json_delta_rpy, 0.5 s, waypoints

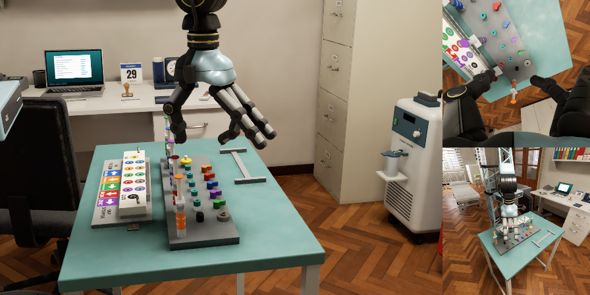R 596 -397 182, 0 0 -100, 78 -63 0, 71, tips 0 -57 176, 30 125 157, 0 38 167, -30 124 157. Camera 395 -1228 466, 25 91 -34, 96 -27 -1

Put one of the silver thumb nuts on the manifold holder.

{"arm": {"position": {"x": 8.7, "y": -19.1, "z": -0.7}, "rotation": {"roll": 0.1, "pitch": 0.1, "yaw": 32.0}, "grip": 0.28, "thumb": {"thumb_x": 0.0, "thumb_y": 20.5, "thumb_z": -17.6}, "index": {"index_x": 0.0, "index_y": -0.8, "index_z": -0.2}, "middle": {"middle_x": 0.0, "middle_y": -8.8, "middle_z": -7.1}, "ring": {"ring_x": 0.0, "ring_y": 0.3, "ring_z": -0.3}}}
